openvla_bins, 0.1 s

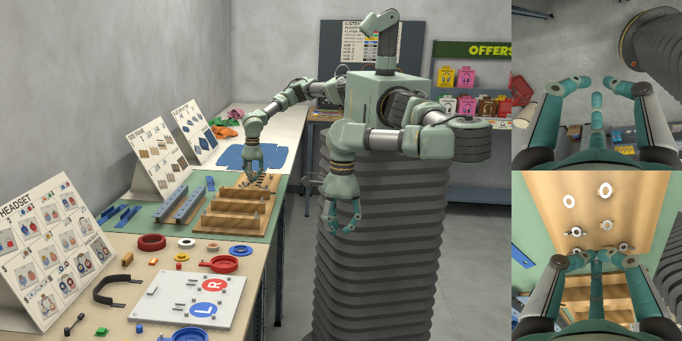R -16 34 2168, -1 96 29, 71 21 -67, 2, tips 0 -9 146, 8 5 146, -8 4 145. L 211 147 1301, -1 96 29, -20 -28 94, 21, tips 0 19 146, 16 -9 147, -16 -9 147. Base. Camera 702, 1 -96 -29

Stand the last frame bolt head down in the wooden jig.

116 123 115 128 137 131 0 128 128 128 128 128 128 128 128 128 128 128 128 128 128 128 38 128 128 128 128 128 128 128 128 128 128 128 128
